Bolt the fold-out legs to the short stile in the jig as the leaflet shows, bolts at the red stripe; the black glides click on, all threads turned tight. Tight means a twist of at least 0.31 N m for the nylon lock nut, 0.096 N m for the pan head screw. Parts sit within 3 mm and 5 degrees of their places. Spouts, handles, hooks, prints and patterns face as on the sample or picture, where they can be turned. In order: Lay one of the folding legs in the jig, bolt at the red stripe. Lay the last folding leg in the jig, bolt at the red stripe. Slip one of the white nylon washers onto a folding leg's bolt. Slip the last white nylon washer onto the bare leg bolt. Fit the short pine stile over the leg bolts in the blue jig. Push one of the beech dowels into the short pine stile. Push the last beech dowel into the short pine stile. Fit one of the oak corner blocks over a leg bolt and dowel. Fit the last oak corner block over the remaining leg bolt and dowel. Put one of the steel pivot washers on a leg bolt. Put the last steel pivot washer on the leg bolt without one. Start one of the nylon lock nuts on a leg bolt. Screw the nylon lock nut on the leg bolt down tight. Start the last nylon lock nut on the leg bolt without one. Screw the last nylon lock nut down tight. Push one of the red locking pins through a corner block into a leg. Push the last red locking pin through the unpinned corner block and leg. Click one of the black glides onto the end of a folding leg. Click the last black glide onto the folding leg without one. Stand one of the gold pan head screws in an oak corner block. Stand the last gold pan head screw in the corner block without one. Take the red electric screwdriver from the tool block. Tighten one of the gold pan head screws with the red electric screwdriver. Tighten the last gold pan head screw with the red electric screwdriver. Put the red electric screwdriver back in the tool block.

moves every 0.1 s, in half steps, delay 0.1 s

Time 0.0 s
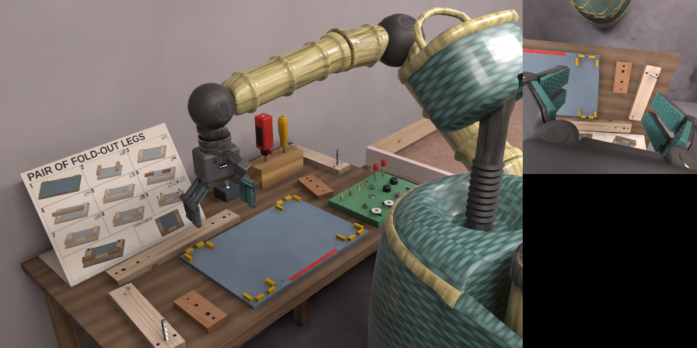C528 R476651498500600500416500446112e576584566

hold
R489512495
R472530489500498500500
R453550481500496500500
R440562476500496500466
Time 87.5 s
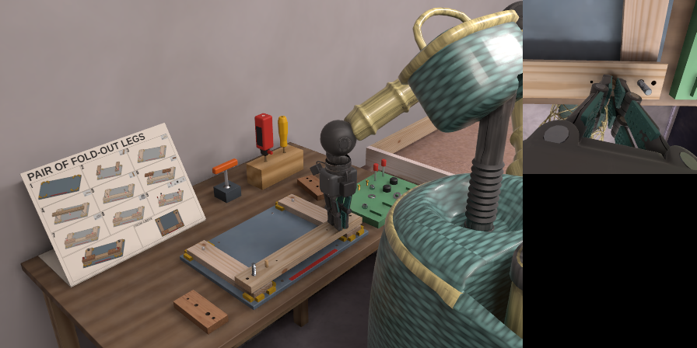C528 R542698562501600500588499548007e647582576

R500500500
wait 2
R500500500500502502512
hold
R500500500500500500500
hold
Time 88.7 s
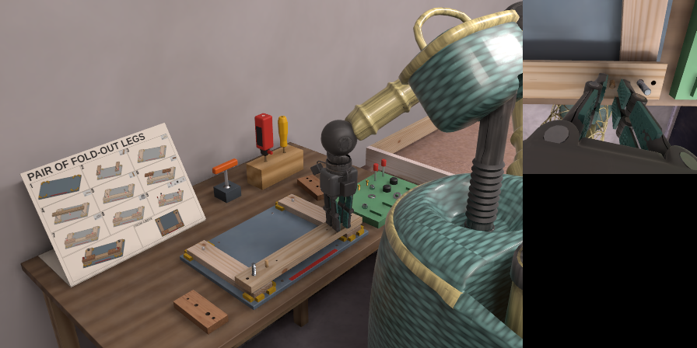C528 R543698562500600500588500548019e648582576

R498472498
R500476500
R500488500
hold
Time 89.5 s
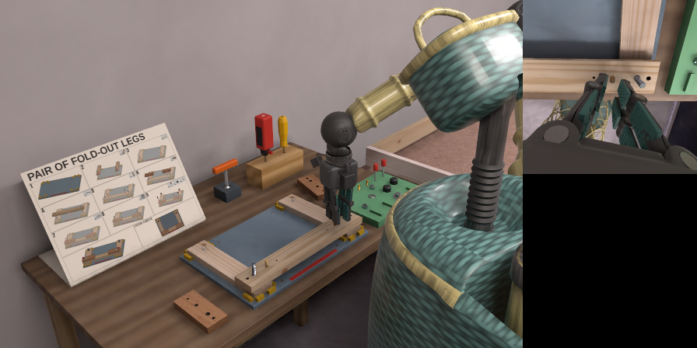C528 R542691563500600500588500548019e651580574

R493454560
R488472588500502500540
R487490604500502500540
R486502606500500500540
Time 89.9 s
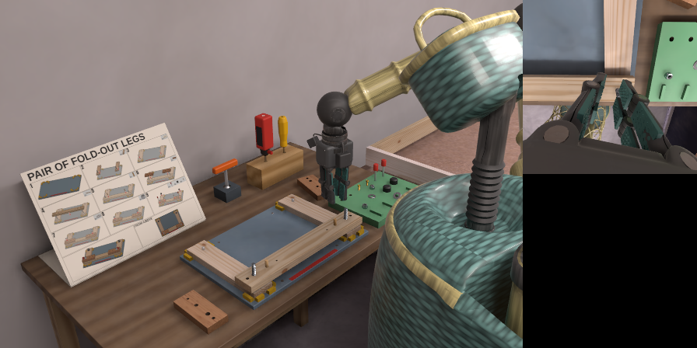C528 R540684580500600500588500547045e653582575

R486508606500500500533
R486514606
R487518604502502500500
R487520604
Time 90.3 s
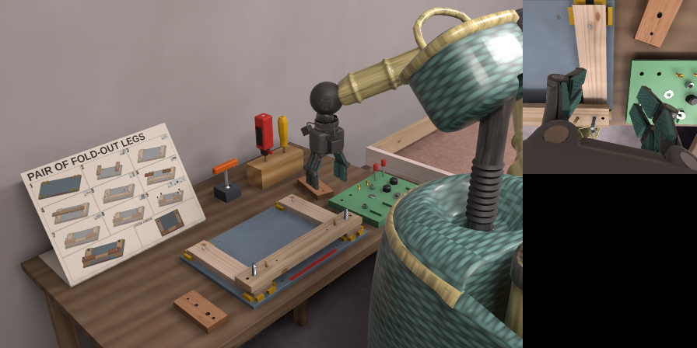C528 R537687603500600499589501546078e649588580

R487522604
R487526602
R488530596502502500500
R489532586
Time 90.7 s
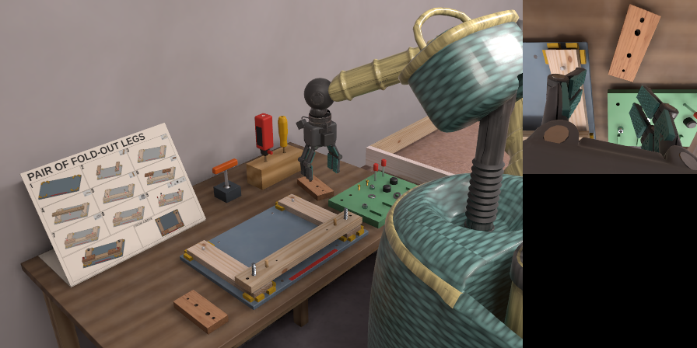C528 R535692624500600499589500546078e642595585

R490534561
R494532536
R496520516
hold
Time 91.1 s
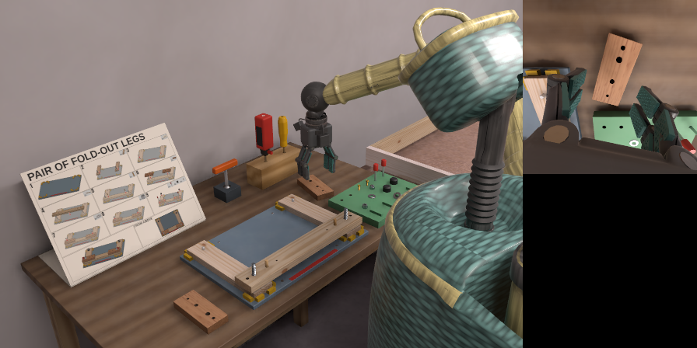C528 R533699634500600499589500545078e638600587

hold
hold
hold
hold
R502514500
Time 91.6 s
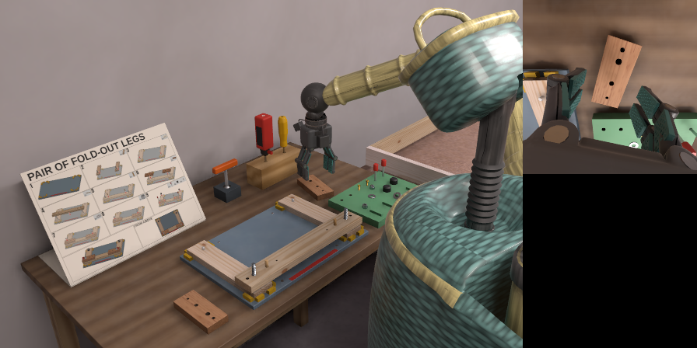C528 R533699634500600500589500545078e638600587

R502530500
R504542501500500498500
R502540500502500498500
R500536500
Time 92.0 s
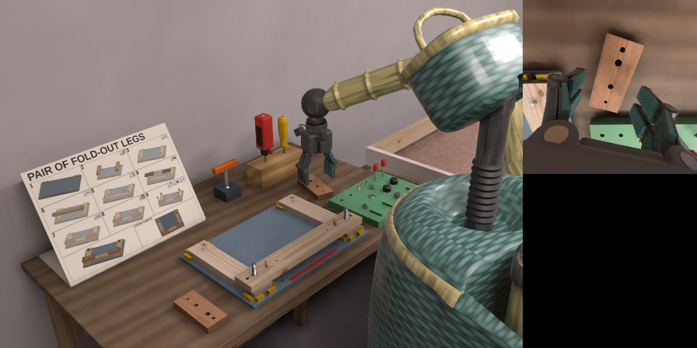C528 R534705634501600500589499545078e636602589

R500530500
R500524500
R500518500
hold
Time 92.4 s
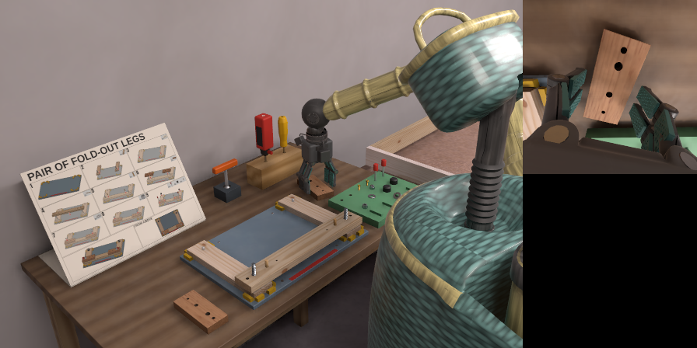C528 R534712634501600501589499545078e636605590

hold
R498498500500500500462
hold
hold
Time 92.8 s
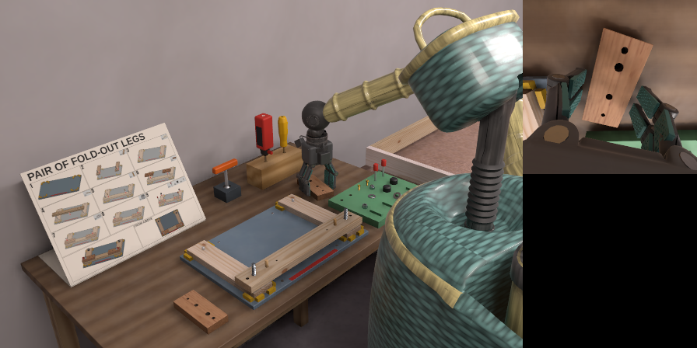C528 R534712634501600501589499545072e635605590

hold
hold
hold
R500488498
R499472496500498500500
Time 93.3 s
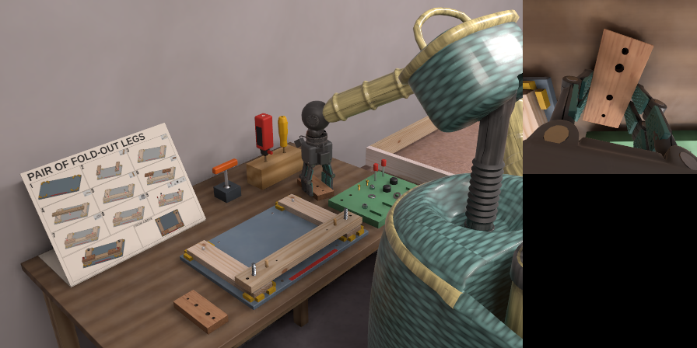C528 R534712634501600501589499545058e636605590

R494452480500488500500
R485440458500474500500
R476440425500458500500
R468448398500446500500
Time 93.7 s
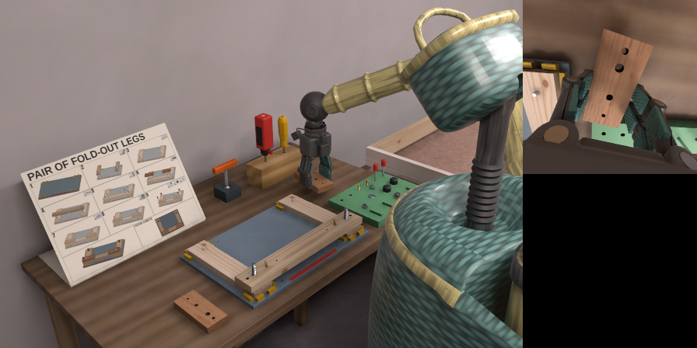C528 R531701625500600501579499561058e638599587

R461458384500440500500
R460466380498438500500
R460474378498438500500
R460478380498438500500
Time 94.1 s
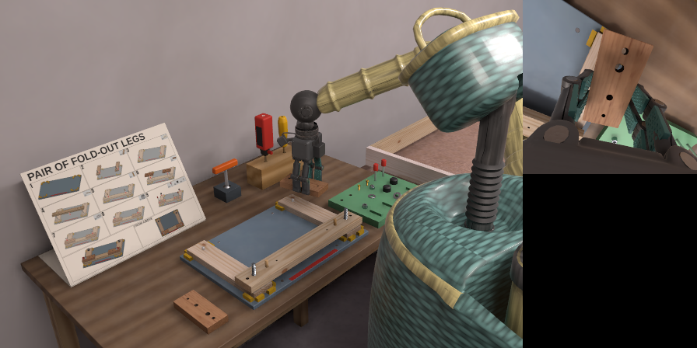C528 R523693600500600501545499590058e636594585

R460480378498438500500
R460482378498440500500e466492498
R460484378498440500500e457494498
R461486376498438500500e449494497
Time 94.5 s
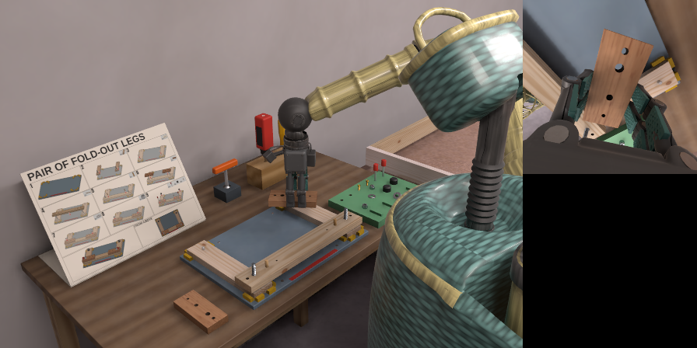C528 R515689574500600501501499600058e629591584

R459488376498438500500
R458490378498438500500
R458492378498438500500
R458494378498440500500
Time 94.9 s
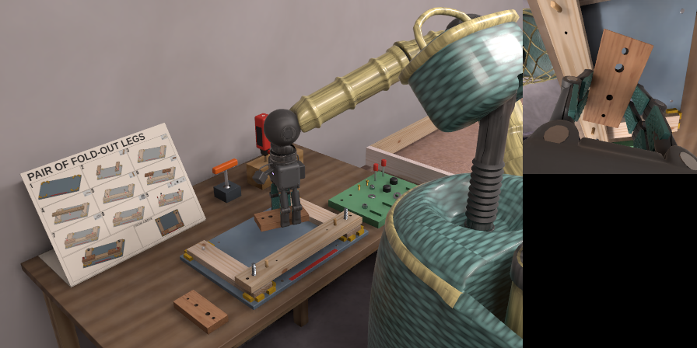C528 R507686548500600501456499590058e616589582

R462498387498446500500
R467504400498456500500
R476512427498474500500
R482518453
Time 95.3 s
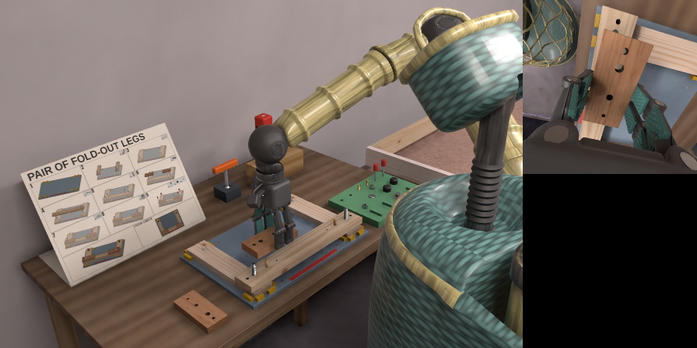C528 R500687527501600501431500572058e601588579

R491512477500498502500
hold
hold
hold
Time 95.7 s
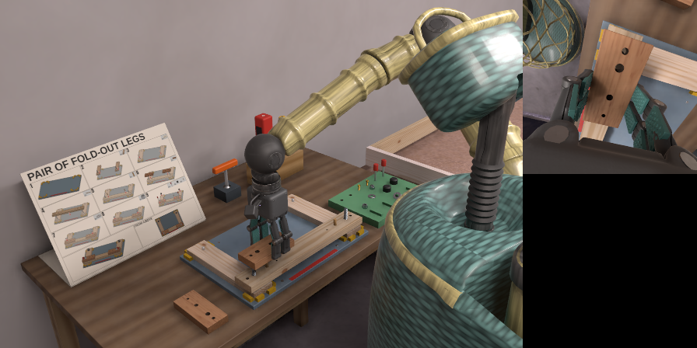C528 R499689524500600501430500571058e599588578

R488500491498500500500
R480500481
R485502486500498502500
R495500495
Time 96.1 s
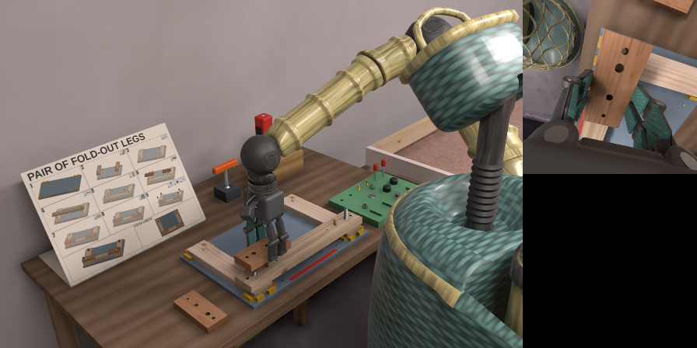C528 R496689522500600500429500571058e595588577

hold
hold
R498500498
R498502498
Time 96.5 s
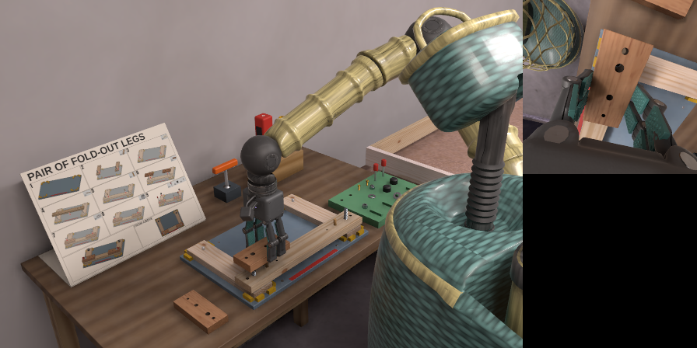C528 R496689522499600500429500571058e596588577

R500506500
R500508500
R500508500
R500508498
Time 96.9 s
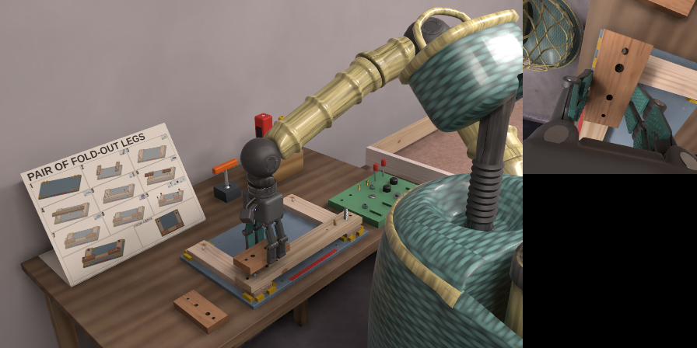C528 R496690522499600500429500571058e595589578

R500510498
R500510500
R500510502
R500510500
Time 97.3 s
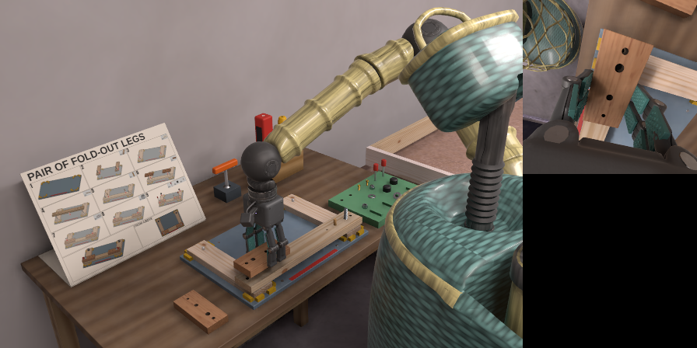C528 R496693522499600500429500571058e594590578

R500510500
R500510500
R500510500
R500512500
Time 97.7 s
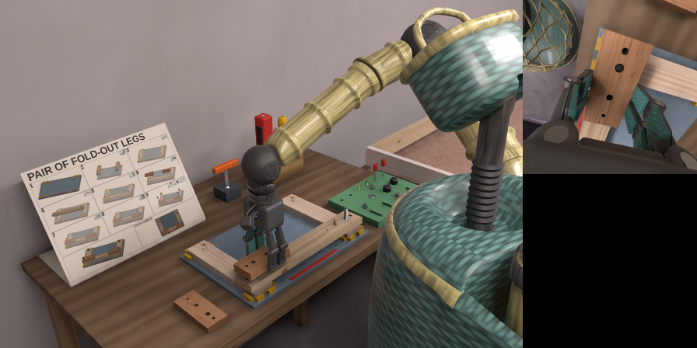C528 R496694522499600500429499571058e594591578

R500516500
R500518500
R500520500
R500524500
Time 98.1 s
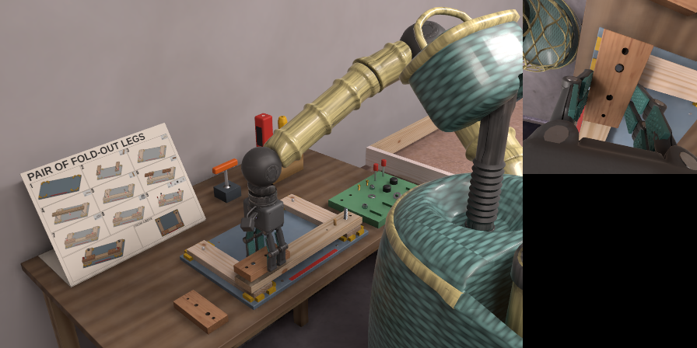C528 R496695522499600500429499571058e593591578

R500528500
R500530500
R500530500
R500496500
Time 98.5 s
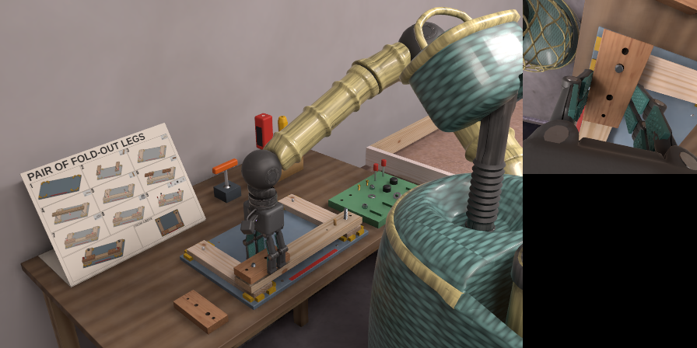C528 R496697522499600500429499571058e592592579

hold
hold
hold
hold
hold
